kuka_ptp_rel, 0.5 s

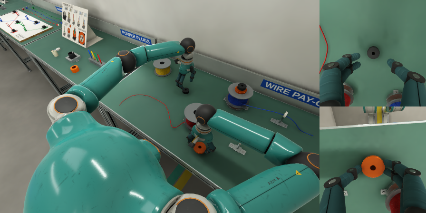R joints 92 52 -75 122 80 -86 0, 379 -90 32, 0 -1 -100, -1 100 -1, 49, tips 0 -34 146, 12 32 147, -12 32 147. L joints 101 41 -71 54 -92 88 24, 646 176 77, 0 0 -100, 99 -17 0, 62, tips 0 43 146, 12 -37 147, -12 -36 147. Torso joints 430. Base. Camera 26 -237 744, 45 48 -76, 65 -75 -9

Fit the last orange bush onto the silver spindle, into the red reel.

R: PTP_REL {A1 6.00, A2 1.21, A3 5.33, A4 -0.06, A5 8.99, A6 -4.73, A7 -0.14}
R: GRIP(32.8)
R: SET_thumb({thumb_x 0.0, thumb_y 6.4, thumb_z -1.2})
R: SET_index({index_x 0.0, index_y -5.7, index_z -0.9})
R: SET_middle({middle_x 0.0, middle_y -5.0, middle_z -0.8})
L: PTP_REL {A1 -0.01, A2 -0.02, A3 -0.01, A4 -0.06, A5 0.00, A6 -0.01, A7 -0.04}
L: GRIP(47.8)
L: SET_thumb({thumb_x 0.0, thumb_y -6.7, thumb_z -1.0})
L: SET_index({index_x 0.0, index_y 6.1, index_z -0.8})
L: SET_middle({middle_x 0.0, middle_y 5.2, middle_z -0.8})
